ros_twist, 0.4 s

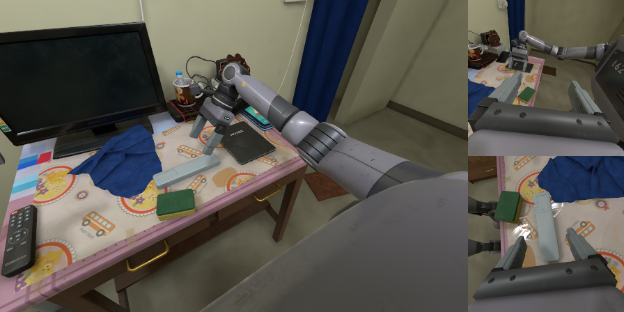R 581 -205 99, 0 59 -81, 100 1 1, 82. L 398 121 302, 5 -98 -19, -100 -6 2, 94. Camera 129 -44 470, 63 -39 -67, -52 -85 0

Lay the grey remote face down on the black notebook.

right_twist: {linear: {x: -0.005, y: 0.080, z: -0.125}, angular: {x: 0.00, y: 0.00, z: 0.00}}
right_gripper: {position: 0.079}
left_twist: {linear: {x: 0.000, y: 0.000, z: 0.000}, angular: {x: 0.00, y: 0.00, z: 0.00}}
left_gripper: {position: 0.094}
